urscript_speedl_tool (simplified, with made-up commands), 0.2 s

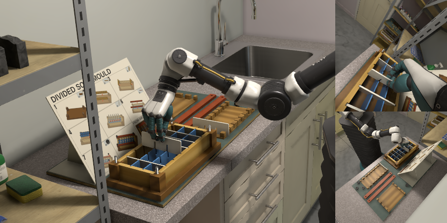R -58 691 1441, -5 100 -3, -53 -6 -84, 0, tips 14 41 124, 23 55 125, 6 55 125, -10 43 56, -22 41 51. Base. Camera 815, -2 39 92, 100 6 0

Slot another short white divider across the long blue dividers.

speedl(in_tool([-0.001, -0.001, 0.008, 0.00, 0.05, 0.01]), a=5)
rq_move(255)
set_thumb([0.000, 0.000, 0.000])
set_index([0.000, 0.000, 0.000])
set_middle([0.000, 0.000, 0.000])
set_ring([0.000, 0.000, 0.000])
set_little([0.000, 0.000, 0.000])
set_base([0.000, 0.000, 0.00])
